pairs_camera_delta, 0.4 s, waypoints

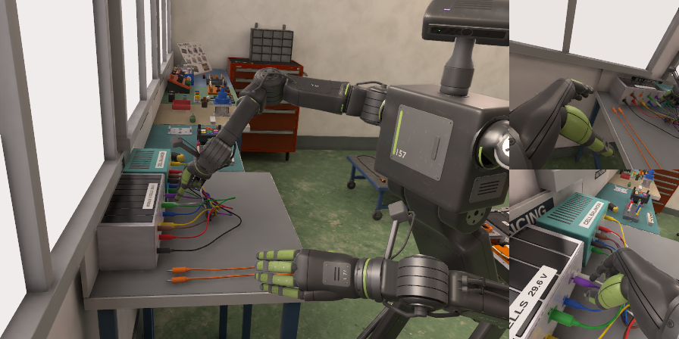R -222 72 1218, -50 82 27, -12 -37 92, 8, tips 16 31 125, 16 63 126, 7 45 64, -10 42 57, -22 42 52. L 66 164 729, -38 19 91, 92 18 34, 96, tips 15 12 123, 21 -106 124, 4 -106 125, -13 -107 122, -28 -104 102. Base. Camera 602, 6 -93 -36

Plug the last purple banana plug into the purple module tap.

R: position x=+3 y=+1 z=+2 rotation rx=-0.3 ry=-0.4 rz=+0.0 grip=-1 thumb thumb_x=-1 thumb_y=+0 thumb_z=+0 index index_x=-1 index_y=+0 index_z=+0 middle middle_x=+0 middle_y=-1 middle_z=+8 ring ring_x=+0 ring_y=-2 ring_z=+5 little little_x=+1 little_y=-2 little_z=+6 | L: rotation rx=-0.1 ry=+0.0 rz=+0.0 | base forward=+0 left=+0 turn_left=+0.0
